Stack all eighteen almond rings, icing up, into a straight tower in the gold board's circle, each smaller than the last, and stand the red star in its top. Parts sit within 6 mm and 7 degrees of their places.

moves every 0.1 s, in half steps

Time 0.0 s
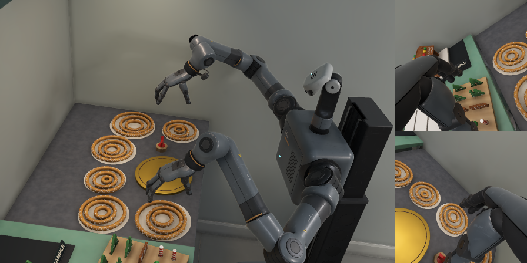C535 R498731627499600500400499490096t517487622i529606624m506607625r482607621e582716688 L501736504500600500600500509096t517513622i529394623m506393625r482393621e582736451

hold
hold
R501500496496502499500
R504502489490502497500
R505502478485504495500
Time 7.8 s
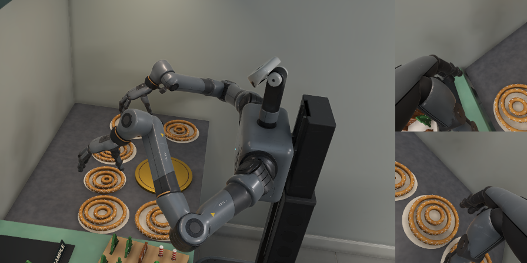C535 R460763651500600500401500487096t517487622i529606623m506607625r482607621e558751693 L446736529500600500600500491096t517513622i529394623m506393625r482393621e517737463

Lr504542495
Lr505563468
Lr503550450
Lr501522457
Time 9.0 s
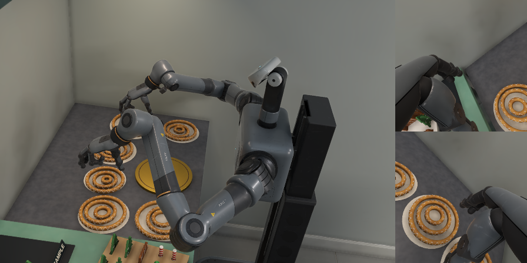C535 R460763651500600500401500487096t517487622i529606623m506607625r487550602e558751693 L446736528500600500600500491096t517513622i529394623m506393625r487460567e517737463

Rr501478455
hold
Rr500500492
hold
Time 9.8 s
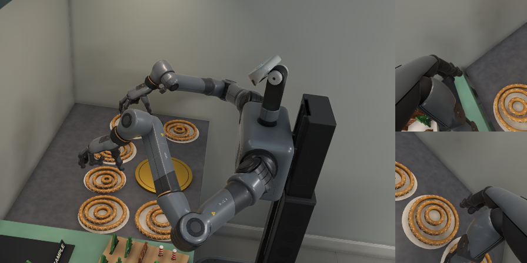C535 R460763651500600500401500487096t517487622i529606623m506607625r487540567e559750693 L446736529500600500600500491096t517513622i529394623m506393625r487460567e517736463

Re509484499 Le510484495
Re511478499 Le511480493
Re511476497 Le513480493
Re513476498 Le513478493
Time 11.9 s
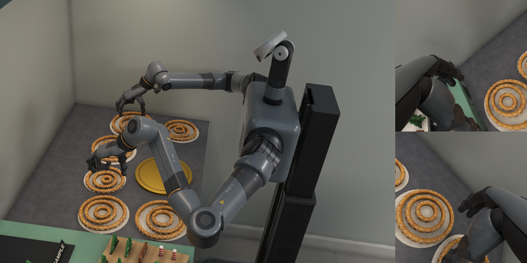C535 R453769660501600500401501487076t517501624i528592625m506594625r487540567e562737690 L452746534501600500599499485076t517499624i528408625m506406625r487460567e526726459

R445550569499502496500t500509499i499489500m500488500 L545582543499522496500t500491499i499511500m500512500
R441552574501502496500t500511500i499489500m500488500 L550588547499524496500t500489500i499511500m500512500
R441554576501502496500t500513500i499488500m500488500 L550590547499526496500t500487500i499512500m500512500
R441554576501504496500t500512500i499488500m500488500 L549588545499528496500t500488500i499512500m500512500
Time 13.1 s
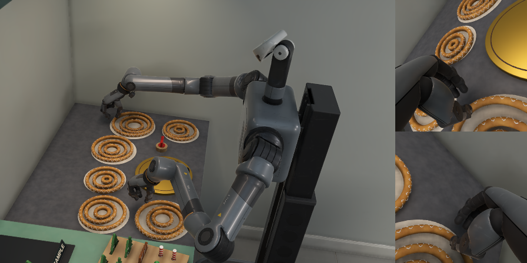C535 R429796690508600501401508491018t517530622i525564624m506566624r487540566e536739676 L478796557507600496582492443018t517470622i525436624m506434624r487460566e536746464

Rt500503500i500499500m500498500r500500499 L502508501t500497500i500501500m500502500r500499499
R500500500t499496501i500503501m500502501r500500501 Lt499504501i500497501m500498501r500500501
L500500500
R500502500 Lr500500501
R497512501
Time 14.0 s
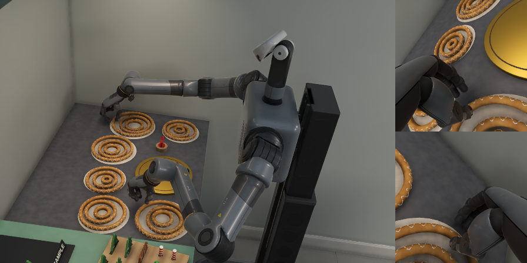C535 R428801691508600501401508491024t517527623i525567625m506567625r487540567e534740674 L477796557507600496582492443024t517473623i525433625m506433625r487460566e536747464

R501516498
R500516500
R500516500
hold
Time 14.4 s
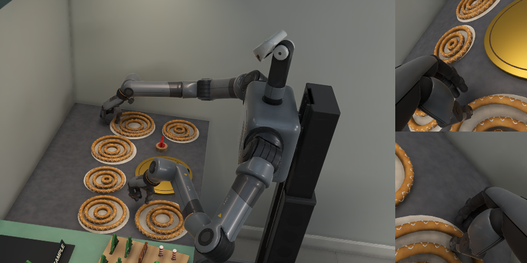C535 R428804690507600501401508491024t517527623i525566625m506567625r487540567e534741673 L478796557507600496582492443024t517473623i525433625m506433625r487460566e536747464

R502506501
Ri500502500
hold
Rt500503500i500498500m500497500
Rt500505500i500497500m500495500
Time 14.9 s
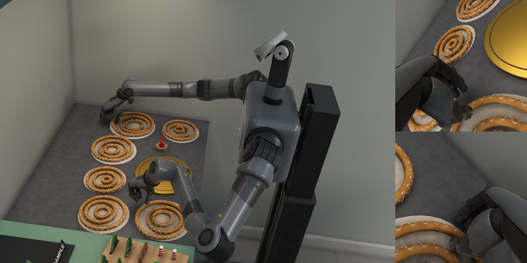C535 R428805690507600501401507491022t517528623i525566624m506566625r487540567e533741673 L478796557507600496582492443024t517473623i525433625m506433625r487460566e536747464

Ri500497500m500495500
Rt500498500i500496500m500495500
Rt500497500i500496500m500495500
Ri500496500m500495500
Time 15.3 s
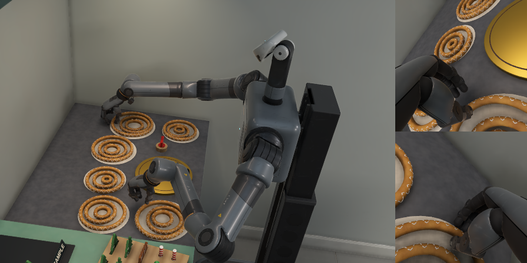C535 R427805690507600501401507491016t516527623i525562625m506558625r487540567e533741673 L478796557507600496582492443024t517473623i525433625m506433625r487460566e536747464

Ri500495500m500495500
Ri500495500m500495500
Ri500495500m500500499
Ri499494500m500501500
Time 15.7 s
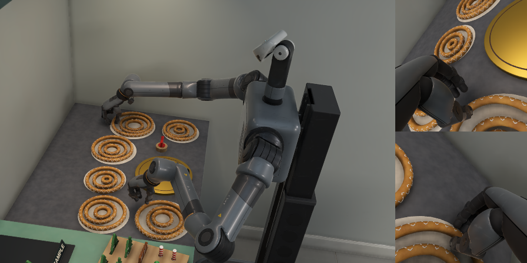C535 R427805690507600501401507491013t516527623i524558625m506556624r487540567e533741673 L478796557507600496582492443024t517473623i525433625m506433625r487460566e536747464

Ri499494500
Rt500502500i500497499
Rt501512497i500494497m500495497r500500499
Rt502523493i499490495m500490495r500500497
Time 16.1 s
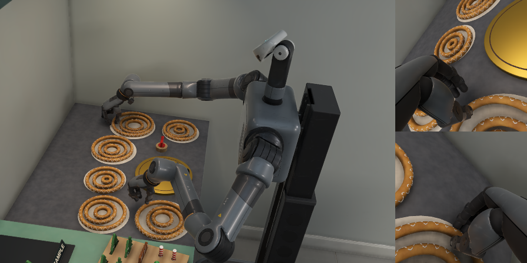C535 R428805690507600501401507491008t516530623i524555625m506554623r487540565e533741673 L478796557507600496582492443024t517473623i525433625m506433625r487460566e536747464

R504502501t503528490i499486494m500488494
R504492501501500498500r500500497
R502476501499500496500i499484493m500488494r500500497
R498452499500500494500r500500497
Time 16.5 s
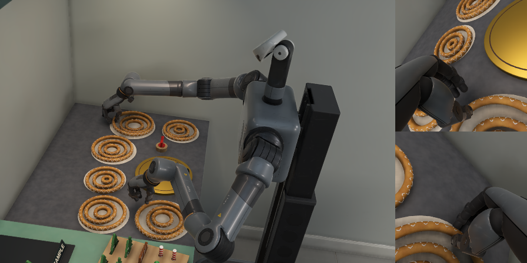C535 R428802691510600500401510491007t516531623i524554624m506554623r487540562e534740673 L477796557507600496582492443024t517473623i525433625m506433625r487460566e536747464

R498432499500500492500t504526490r500500497
R498414499502500488500
R500404494502500488500t504528489i499487495m500490495r500501497
R514418469
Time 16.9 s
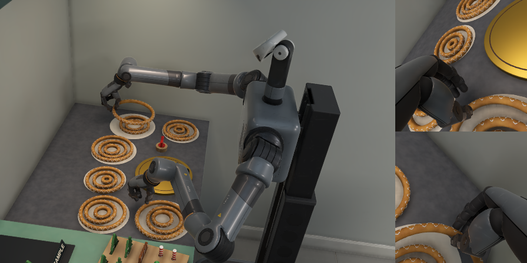C535 R429782688517599502402517491006t516530623i524553624m506553623r487541558e533733677 L477796557507600496582492443024t517473623i525433625m506433625r487460566e536747464

R529442440499502496500e538494531
R542470419499504497500r500501499
R547490410500504500500
R547502404500504500500
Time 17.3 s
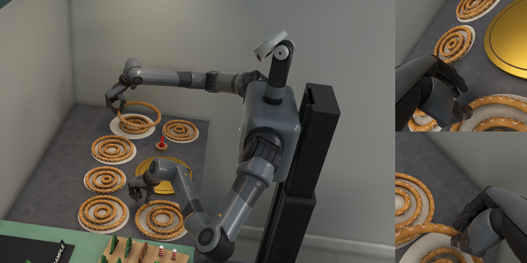C535 R438778670516599502402516494006t516530623i524553624m506553623r487542557e543736683 L478796557507600496582492443024t517473623i525433625m506433625r487460566e536747464

R547502404498506499500
R548506402499506497500
R547504404499506497500
R547502404499506497500
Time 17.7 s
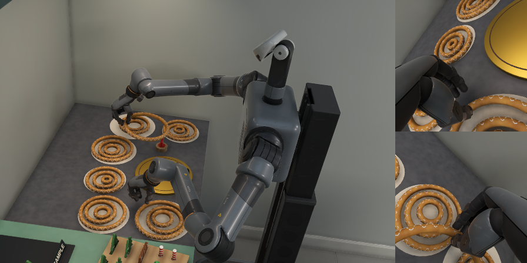C535 R447778651517599500401517498006t516530623i524553624m506553623r487542557e547740683 L478796557507600496582492443024t517473623i525433625m506433625r487460566e536747464

R549502404501506498500
R548502406500506500500
R546502406498506499500
R546502406499506497500
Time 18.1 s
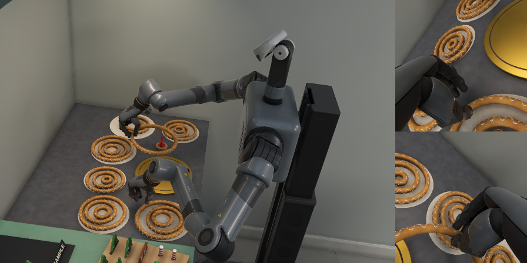C535 R458779631517599499401517503006t516530623i524553624m506553623r487542557e549745680 L478796557507600496582492443024t517473623i525433625m506433625r487460566e536747464

R547504404501504498500
R546510406501504498500
R545518411501504498500
R534538433498504499500
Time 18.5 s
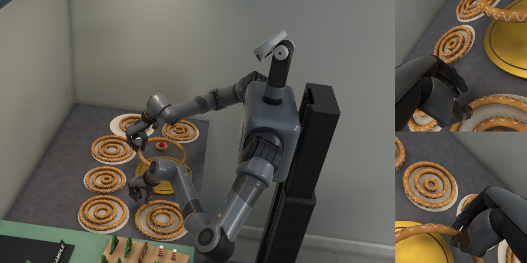C535 R467782611517599499402517507006t516530623i524553624m506553623r487542557e547752674 L478796557507600496582492443024t517473623i525433625m506433625r487460566e536747464

R523556455
R513558479501502498500e509514490
R504544493e507506498
R500524500
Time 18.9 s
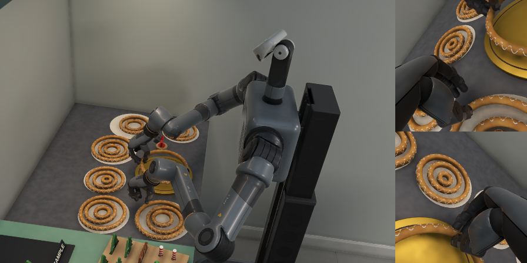C535 R470793607517598499402517508006t516530623i524553624m506553623r487542557e548755671 L477796557507600496582492443024t517473623i525433625m506433625r487460566e536747464

R500508500498500499500
hold
hold
R499506497501500496500 L500514500
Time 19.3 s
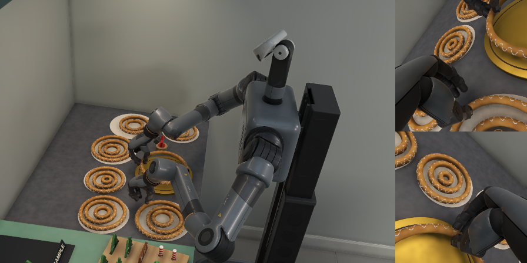C535 R469794607517598498402518508006t516530623i524553624m506553623r487542557e549755671 L477796557507600496582492443024t517473623i525433625m506433625r487460566e536747464

R497512495500500494500 L501528498
R496518492500500494500 L501530498
R498522493500500494500 L501522498
R499524497t505529488i499488494r500501499 L500518500
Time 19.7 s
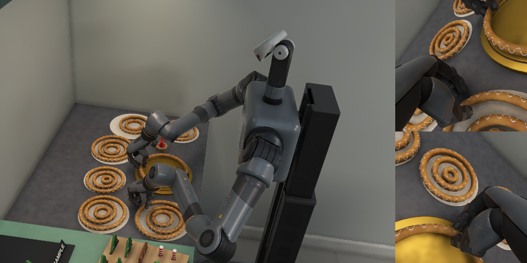C535 R469798606522598498403522508006t516530623i524553624m506553623r487542557e547756669 L478802557507600496582492443024t517473623i525433625m506433625r487460566e538749465

R500522500 L500516500
R500518500 L500516500
R500512500 L500516500
R500506500
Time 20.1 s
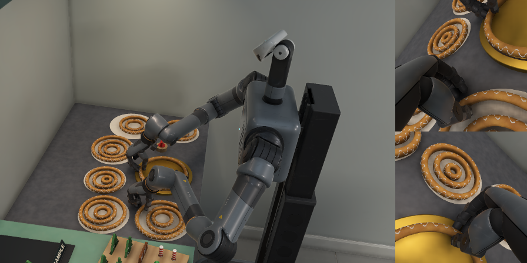C535 R469801606522598498403522508006t516531623i524554624m506553623r486543556e548757668 L477805557506600496582493443023t517473623i525434624m506433625r487460566e538750465

Li500498500
L503508499498500499500
Li500497500
Li500497501
Rt504521493i499490496m500492496 Lt500498500i500499501m500502500
Rt501507498i500497499m500497499 Lt500496500i500502501m500504500
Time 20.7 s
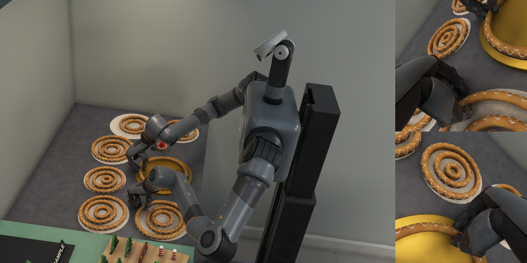C535 R469802606522598498403522508006t516531623i524554624m506553623r486543556e548757668 L477805557506600496582493443023t517473623i525434624m506433624r487460566e538750466

Rt500499500i500501500m500501500 Lt500496500i500503500m500505500
Rt500499500i500501500 Lt500501500i500504500m500505500
Rt500499500i500502500m500502500 Li500504500m500505500
Rt500499500i500503500m500503500 Li500504500m500505500
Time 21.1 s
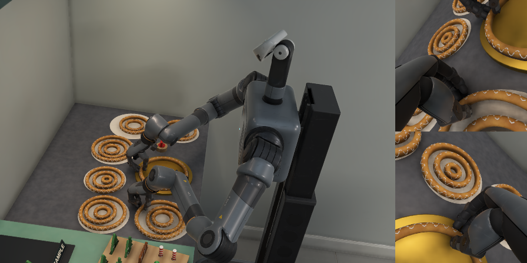C535 R469802606522598498403522508011t516528624i524556624m506555624r486543556e548757668 L477805557505600496582493443018t517472623i525436625m506439624r487460566e538750466

Rt500496499i501508500m500508500r500499502 Li500505500m500505500
Rt500495500i501512500m500511501r500499505 Li499506500m500505500
Rt501497500i501511500r500499505 Li499506499m500505500
Rt501501501i501510501r500499505 Li499507499m500503500
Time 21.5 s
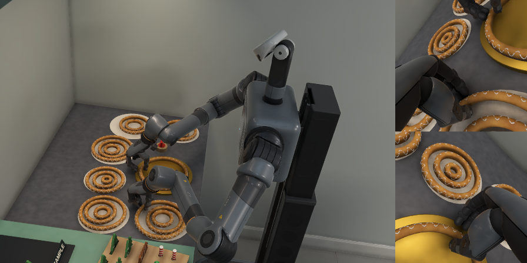C535 R469801606522598498403522508024t516524623i525564624m506565624r487542560e548757668 L477805557505600496582493443014t517473623i525440625m506445625r487460566e538750466

Rm500503500r500499505 Li499507500m500499500
Rt500502500i500500501r500499505
Rm500504501 Lt500498500i500503499m500501499
Ri500497500 Lt501487497i500506497m500507497r500500499
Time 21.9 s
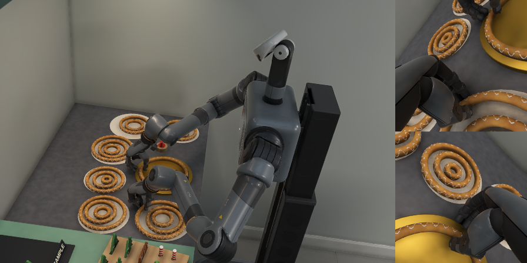C535 R469801606522598498403522508025t517526624i526569625m506566624r487541566e548757668 L477805557506600496582493443012t517473623i524445625m506445625r487460566e538750466

Lt502477493i499511495m500512495r500500497
Rm500504501 Lt503472490i499514494m500514493
R500500500 Lm500514493r500500497
R500490500m500504502 Lr500500497
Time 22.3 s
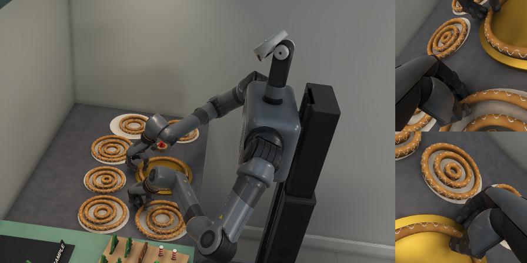C535 R469801606522598498403522508025t517526623i525568625m506567624r487541567e548757668 L477805557506600495582493443007t516470623i524446624m506447624r487460563e538750466

R497478501 L503504499r500500497
R486464510499502502500m500499500 L503494499t504473490r500500497
R473458521499504502500 L501480498499500497500
R452468539501508503500m500498499 L497456501497500495500i499514494m500514492r500499497
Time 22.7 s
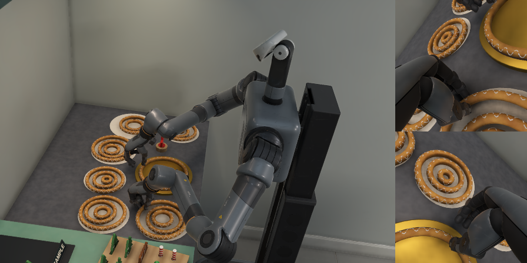C535 R466795608521598498403521509026t517526623i525568625m506569625r487541567e546756669 L478803557507600495582491443006t517469623i524446624m506447624r487460560e538749465

R434482557501510504500 L497436501494500492500
R424492568500514506500 L497416503495500490500
R422498570500516506500e476480503 L498406508495498490500i499512494m500513493r500499499
R423498566502516507500 L497416530495498494500
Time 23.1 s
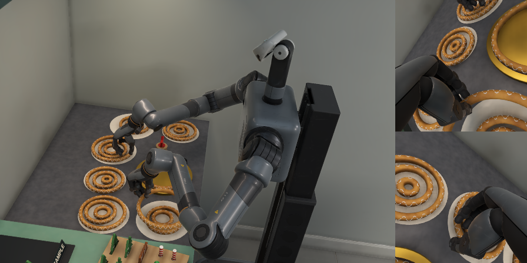C535 R451792621518598496403518519025t517526623i525568625m506568625r487541567e541752670 L477787557513599491581484444006t517470623i524447624m506448624r487458557e531744466

R423496566502516507500 L496438560497496497500
R425498566501516509500 L494468586499494497500e435510572
R424500568503518509500 L492490600500492500500
R422500570504516508500 L492500605500492500500
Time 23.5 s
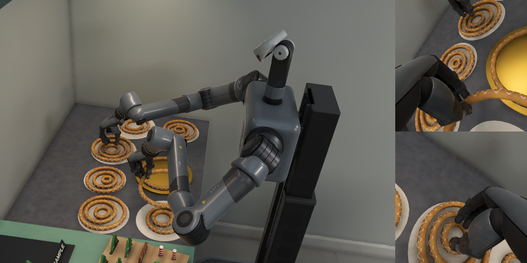C535 R434792636512599496406513531025t517526623i525568625m506568625r487541567e535748667 L476778574515598491583483447006t517470623i524447624m506448624r487458557e518745480

R422498568504514508500 L492504605500492500500
R431504560502512507500 L493504603500490500500
R441512553503510505500 L492504605500490500500
R460520536503508503500 L492506605502492501500
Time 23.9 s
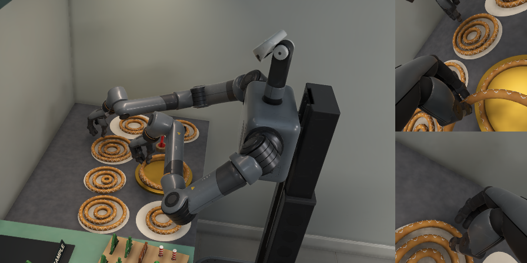C535 R419793649509600496409510540025t517526623i525568625m506568625r487541567e526744662 L475779596515598491587482453006t517470623i524447624m506448624r487458557e509748502

R477526520 L495512601502492501500
R491520508501502503500 L496528585502492501500t502472489i499512495r500499499
L497542562500494500500e499498556
R501500498 L497546535
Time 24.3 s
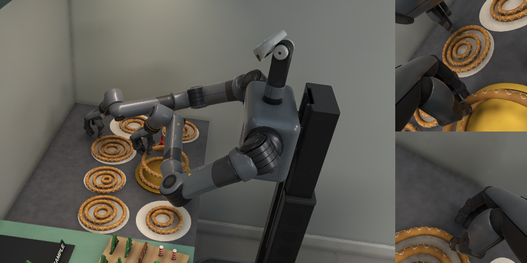C535 R416796652507600497410508542025t517526623i525568625m506568625r487541567e524743659 L474786616516598492589482458006t517470623i524447624m506448624r486457556e507747521

L498540514502498501500
L499526502
hold
hold
